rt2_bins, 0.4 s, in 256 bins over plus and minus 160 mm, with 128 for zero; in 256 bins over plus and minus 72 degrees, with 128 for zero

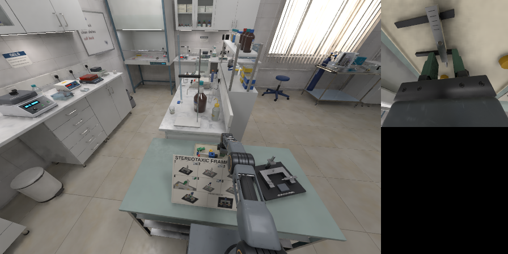R 704 11 28, 13 0 -99, -99 0 -13, 32. Base. Camera 25 178 830, 77 10 -63, 13 -99 0

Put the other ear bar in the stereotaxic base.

0 128 128 128 128 128 128 255 128 128 128
